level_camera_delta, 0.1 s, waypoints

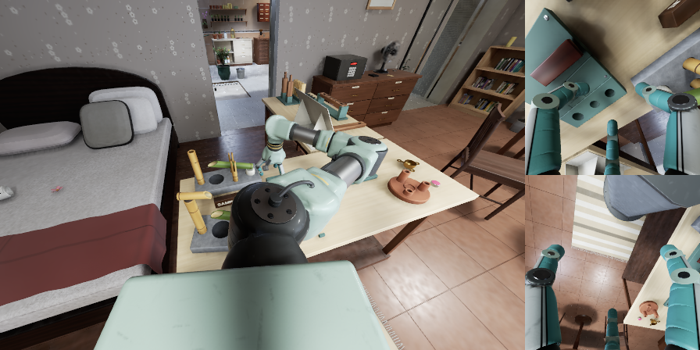R 357 191 -50, 0 100 0, -7 0 100, 142, tips 0 -82 147, 71 41 147, -71 41 147. L 40 516 588, -3 99 13, -99 -1 -13, 75, tips 0 46 147, 40 -23 146, -39 -23 147. Base. Head 86 42. Camera 642, 0 67 74, 100 0 0

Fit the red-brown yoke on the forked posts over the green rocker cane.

R500500500500500500500 L533508476495554500501t500500500i500499500m499499500 B500500500 E496500
